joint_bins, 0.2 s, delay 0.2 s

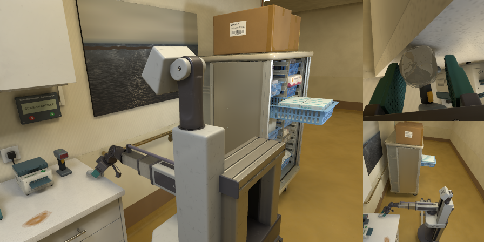R joints -1 81 122 29 -54 137, 761 82 30, 59 40 -70, -56 83 0, 50. Torso joints 599. Base. Camera -398 577 641, 66 -70 -27, -73 -68 -4

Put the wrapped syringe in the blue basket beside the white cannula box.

128 128 128 128 128 128 122 128 128 128 128
